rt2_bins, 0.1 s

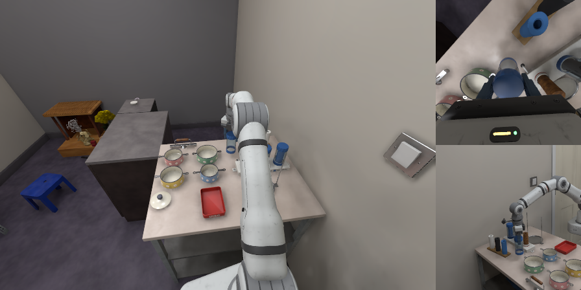R 727 -182 917, -1 0 -100, -69 -73 1, 57. Base. Camera 7 124 1491, 74 -23 -63, -30 -95 0

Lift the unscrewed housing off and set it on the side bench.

0 128 128 128 128 128 128 142 128 128 128
